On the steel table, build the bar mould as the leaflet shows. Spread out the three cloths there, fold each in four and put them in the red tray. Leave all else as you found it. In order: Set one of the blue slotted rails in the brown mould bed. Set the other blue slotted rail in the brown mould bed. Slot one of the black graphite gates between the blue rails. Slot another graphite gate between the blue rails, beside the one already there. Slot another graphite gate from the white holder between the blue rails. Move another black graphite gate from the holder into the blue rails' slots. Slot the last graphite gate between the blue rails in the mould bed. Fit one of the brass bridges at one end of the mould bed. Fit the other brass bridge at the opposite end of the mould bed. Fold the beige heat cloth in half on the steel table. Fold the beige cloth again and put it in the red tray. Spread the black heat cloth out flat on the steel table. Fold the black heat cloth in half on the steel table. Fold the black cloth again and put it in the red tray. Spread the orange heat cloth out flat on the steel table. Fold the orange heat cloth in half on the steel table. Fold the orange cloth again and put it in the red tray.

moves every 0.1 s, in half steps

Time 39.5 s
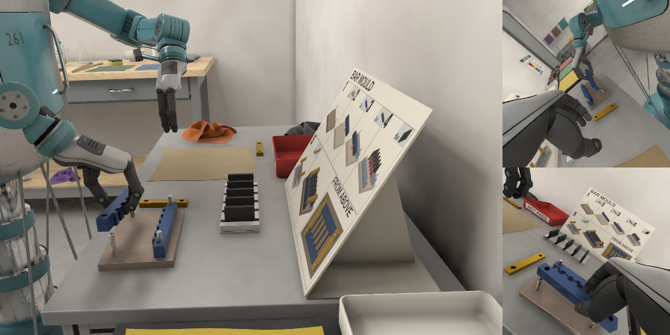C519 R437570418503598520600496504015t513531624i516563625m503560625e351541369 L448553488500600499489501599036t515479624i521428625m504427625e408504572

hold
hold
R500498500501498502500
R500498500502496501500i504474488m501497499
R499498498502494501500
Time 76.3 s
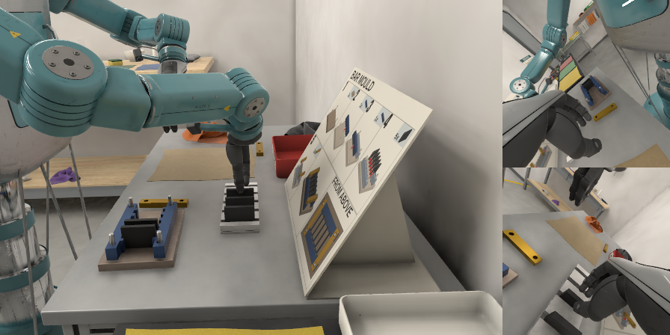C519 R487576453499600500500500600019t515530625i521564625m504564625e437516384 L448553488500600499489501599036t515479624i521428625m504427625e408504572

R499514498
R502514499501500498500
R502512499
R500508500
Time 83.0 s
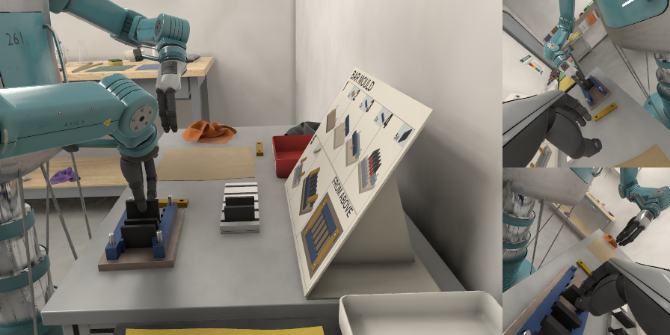C519 R446572423498600503494497600002t515538624i522555625m504556625e411514340 L448553488500600499489501599036t515479624i521428625m504427625e408504572

R500506500
R500506500
R500506500
R500508500
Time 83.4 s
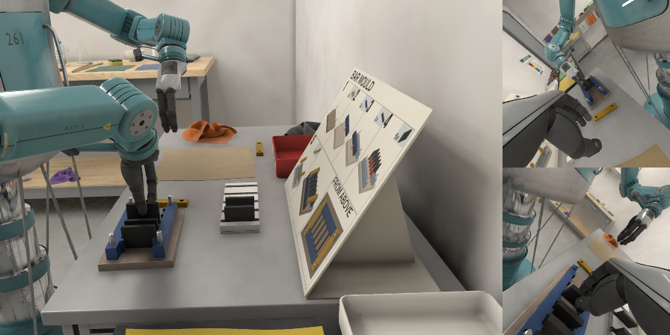C519 R446573423498600503494497600002t515538624i522555625m504556625e411515340 L448553488500600499489501599036t515479624i521428625m504427625e408504572

R500508500
R500508500
R500508500
R500510500
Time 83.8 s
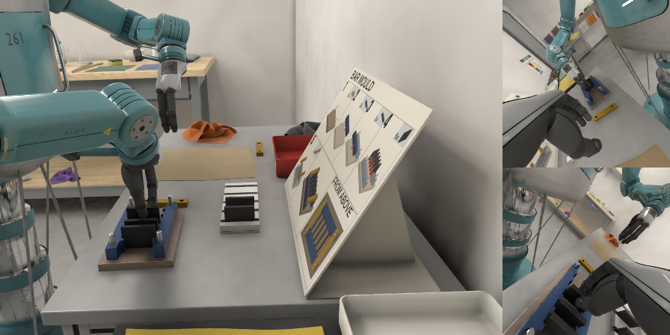C519 R446575423499600503494497600002t515538624i522555625m504556625e411515340 L448553488500600499489501599036t515479624i521428625m504427625e408504572

R500510500
R500506500
hold
hold
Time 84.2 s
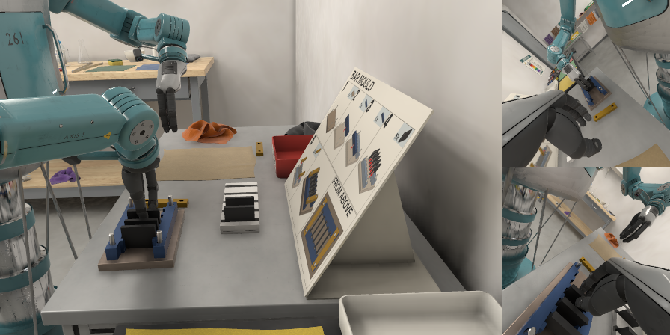C519 R446576423499600503494497600002t515538624i522555625m504556625e411516341 L448553488500600499489501599036t515479624i521428625m504427625e408504572

R499502502t502514495i499491496m501495497
R499500504t501505499i500497499m500498499
Rt500499500i500501500m500501500
Rt500499500i500501500m500502500
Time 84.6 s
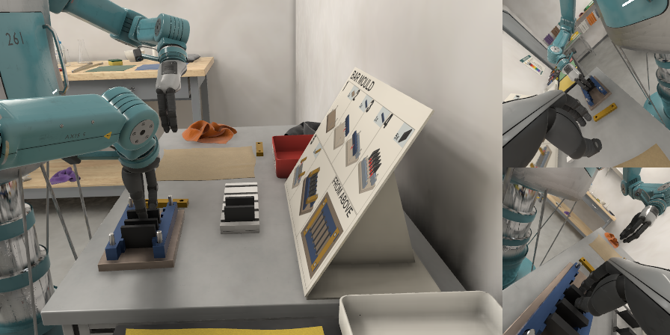C519 R446576423498600503494497600005t515536625i522557626m504557625e411516341 L448553488500600499489501599036t515479624i521428625m504427625e408504572

Rt500499500i500502500m500502500
Rt500498500i500502500m500503500
Rt500497500i500503500m500503500
Rt500497499
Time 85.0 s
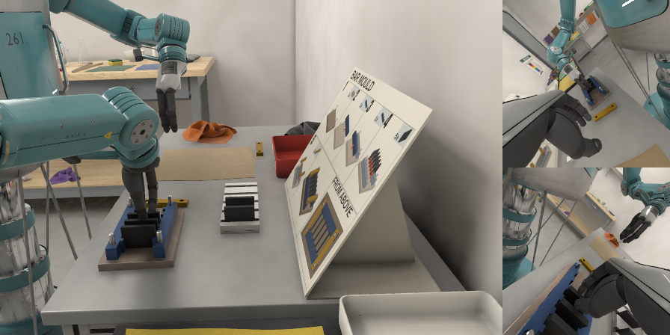C519 R446576423499600503494497600010t515534625i522559626m504560625e411516341 L448553488500600499489501599036t515479624i521428625m504427625e408504572

hold
Rt500499500
R500498500
R500492500
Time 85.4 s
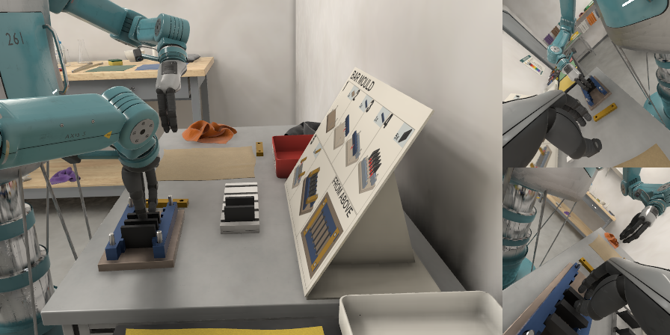C519 R446576423498600503494497600013t515532624i522561626m504561625e411516341 L448553488500600499489501599036t515479624i521428625m504427625e408504572

R502480499
R502472501i499500500
R510468506
R521468509500502500500
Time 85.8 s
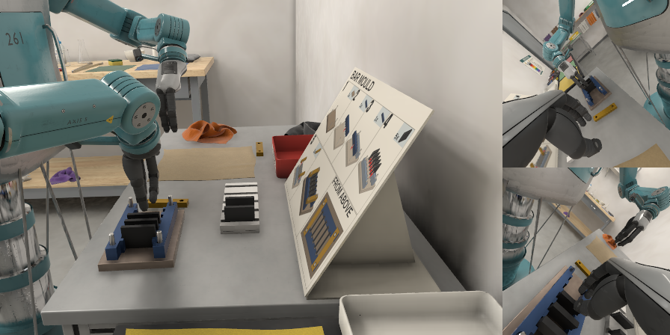C519 R447570424499600503494497600013t515532625i521561626m504561625e412514341 L448553488500600499489501599036t515479624i521428625m504427625e408504572

R540474518498504501500
R557482526498506499500
R569488533498506499500
R576492535498506499500
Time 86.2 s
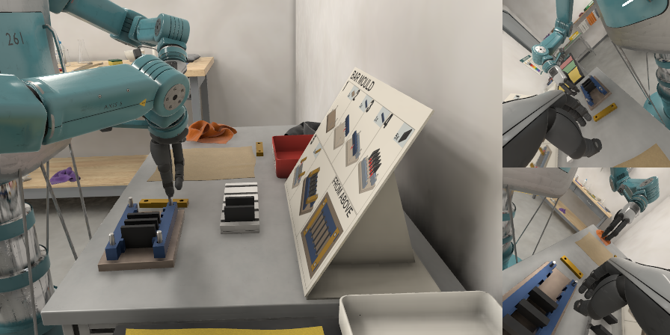C519 R458567429499600501498499600013t515532625i521561626m504561625e419515347 L448553488500600499489501599036t515479624i521428625m504427625e408504572

R579498539498504499500
R580504536
R578512537499502498500
R576516535
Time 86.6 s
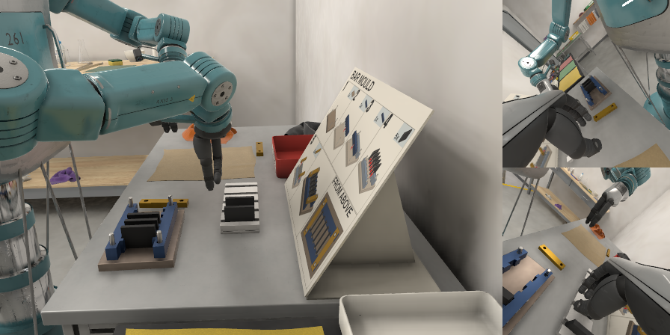C519 R477568437499600500500500600013t515532625i521561626m504561625e429515361 L448553488500600499489501599036t515479624i521428625m504427625e408504572

R564520530
R552522523
R536524517
R522524511
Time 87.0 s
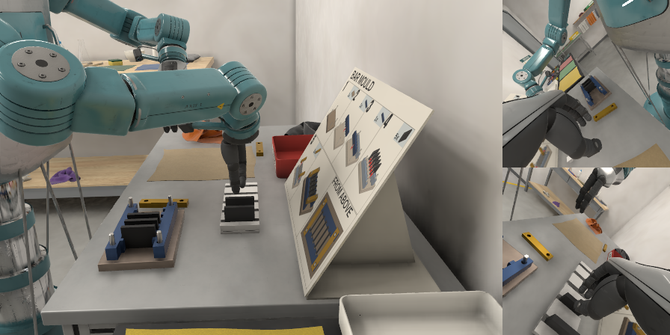C519 R486573442499600501500499600013t515532625i521561626m504561625e435515373 L448553488500600499489501599036t515479624i521428625m504427625e408504572

R509520504
R504514501
hold
hold
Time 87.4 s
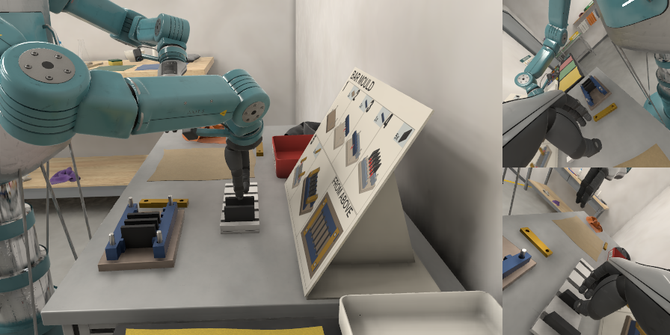C519 R487575442500600500500500600013t515532625i521561626m504561625e435516375 L448553488500600499489501599036t515479624i521428625m504427625e408504572

hold
R500504500t500497500i500504500m500504500
R500506500
R500510500m500503500
R500514500
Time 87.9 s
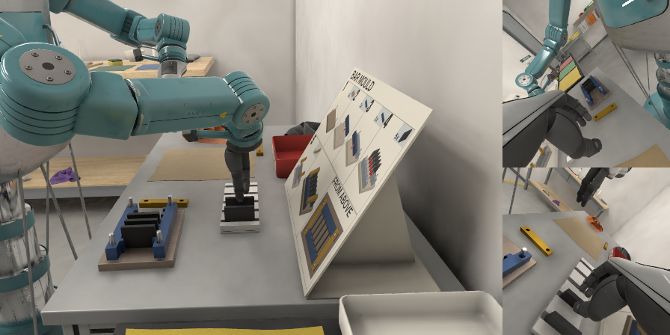C519 R488576442500600500500500600019t515530625i521564626m504564625e435516376 L448553488500600499489501599036t515479624i521428625m504427625e408504572

R500516500498500501500
R500516500
R500512500
R500508500
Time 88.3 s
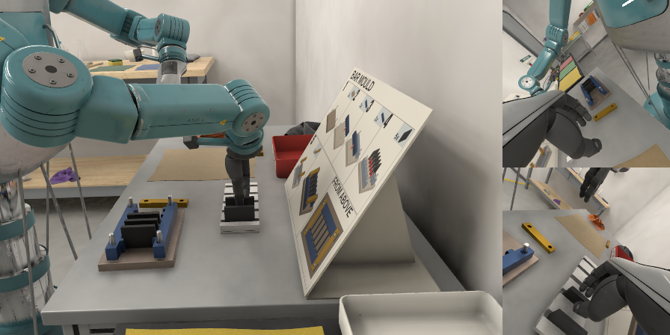C519 R487580442500600500500500600020t515529625i521565626m504564625e435517377 L448553488500600499489501599036t515479624i521428625m504427625e408504572

hold
R500502500
hold
R500500500
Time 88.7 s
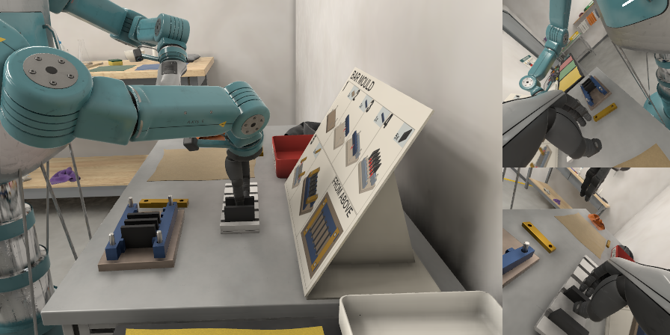C519 R487580442500600500500500600020t515529625i521565626m504564625e435517377 L448553488500600499489501599036t515479624i521428625m504427625e408504572

hold
Rt500506500i500494500m500495500
hold
Rt500506500i500493500m500495500
Rt500505500i500493500m500495500
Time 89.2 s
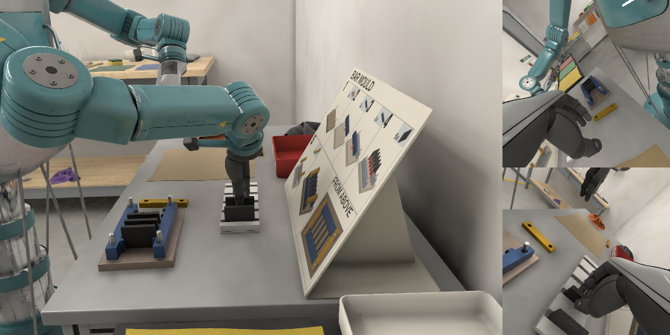C519 R487580442500600500500500600008t515535625i521558626m504559625e435517377 L448553488500600499489501599036t515479624i521428625m504427625e408504572

Rt500505500i500493500m500495500
Rt500503500m500495500
Rt500504498i500495498m500499499
Rt501512496i499492496m500498498
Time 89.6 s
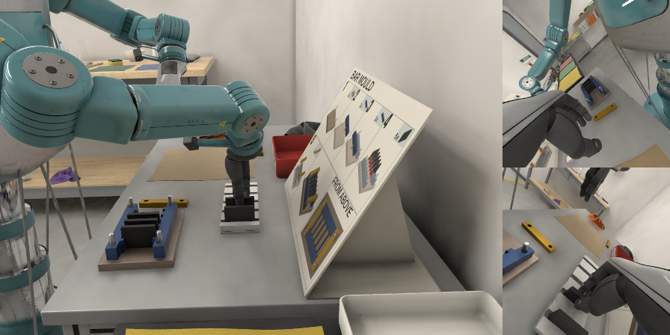C519 R487580442500600500500500600005t515535625i521554626m504556626e435517377 L448553488500600499489501599036t515479624i521428625m504427625e408504572

Rt502519493i499488495m500496497
Rt502521492i499487494m500494497
Ri499487495
Rt503519493
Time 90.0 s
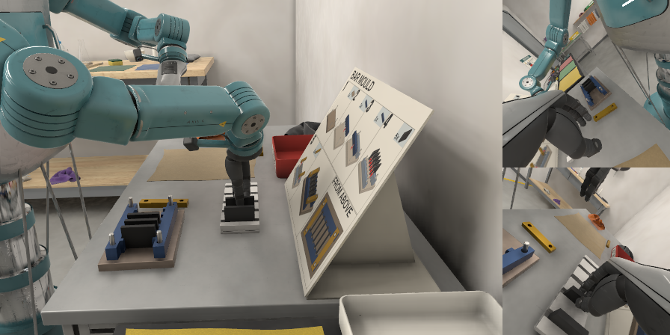C519 R487580442500600500500500600003t515538624i521555626m504556625e435517377 L448553488500600499489501599036t515479624i521428625m504427625e408504572

hold
hold
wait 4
R500496500
R500492500
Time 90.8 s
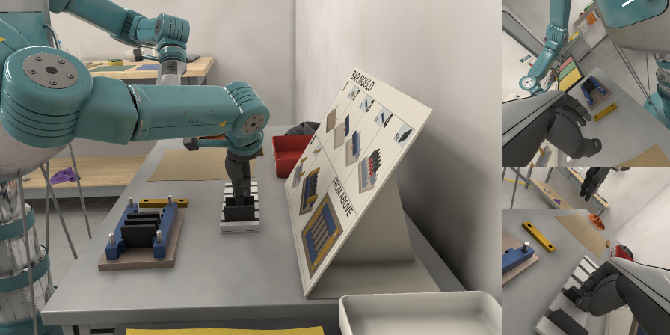C519 R487580442500600500500500600003t515537624i521555626m503556625e435517377 L448553488500600499489501599036t515479624i521428625m504427625e408504572

R500486500
R500478500
R500468500
R496462499e507484479
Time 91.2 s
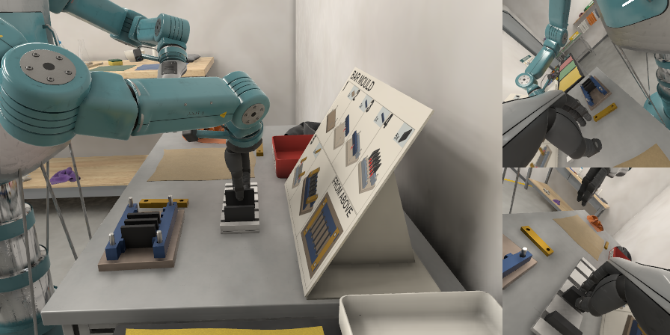C519 R487575442500600500500500600003t515537624i521555626m503556625e435516376 L448553488500600499489501599036t515479624i521428625m504427625e408504572

R493456498
R489452497
R478456496
R464466491
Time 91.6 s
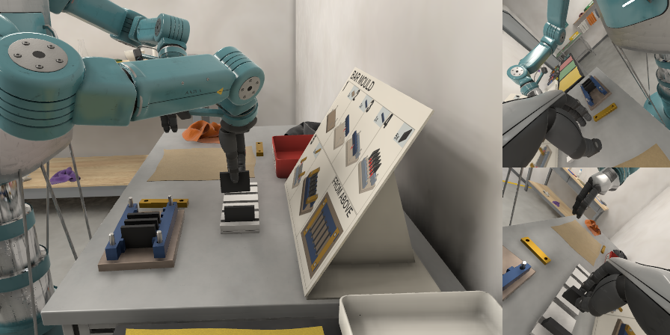C519 R485566442500600499500501600003t515537624i521555626m503556625e436513370 L448553488500600499489501599036t515479624i521428625m504427625e408504572

R448480483502498501500
R434490479
R427496476502496501500
R425500477
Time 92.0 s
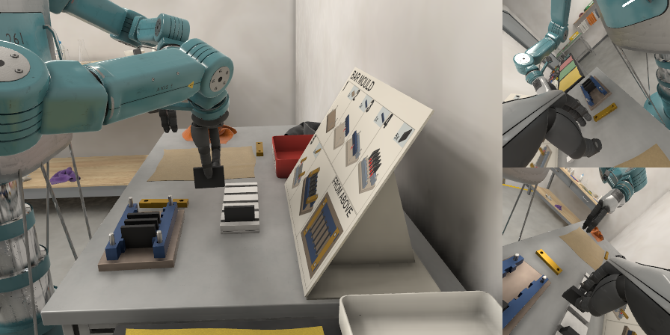C519 R474563438500600501499499600003t515537624i521555626m503556625e430514359 L448553488500600499489501599036t515479624i521428625m504427625e408504572

R423500475501496502500
R423500475
R425502477501498502500
R432504479502498501500e464494458
